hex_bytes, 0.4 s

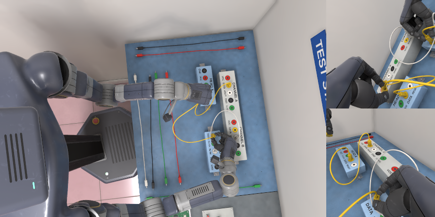R 226 1122 0, -41 82 41, 69 -1 72, 1, tips 15 34 125, 17 57 126, 7 45 64, -10 43 57, -21 41 52. L 158 1023 165, 25 93 28, -94 17 30, 1, tips 15 -34 124, 16 -57 126, 6 -44 66, -10 -42 58, -22 -40 53. Base. Camera 2012, 0 99 11, 100 0 0

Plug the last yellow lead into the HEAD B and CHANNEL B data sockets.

7E47F6828800800800FFF80983C7EE8107C77ED8018007F28008008008008008008028047FF800800800FFF800800800800800800800800800800800800800800800800800800
